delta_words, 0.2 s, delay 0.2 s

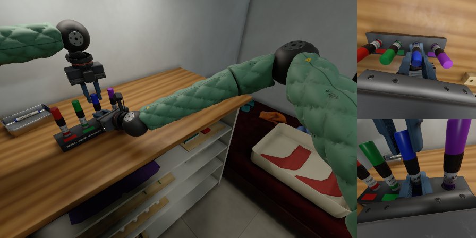R -315 380 547, -84 17 52, 52 0 85, 20. L -313 306 545, 0 100 0, 79 0 61, 26. Base. Camera 437, 0 59 80, 100 0 0

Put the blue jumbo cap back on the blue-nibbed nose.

R down 2 tipaway 0 open 20 L up 1 tipaway 0 open 14 B500500500
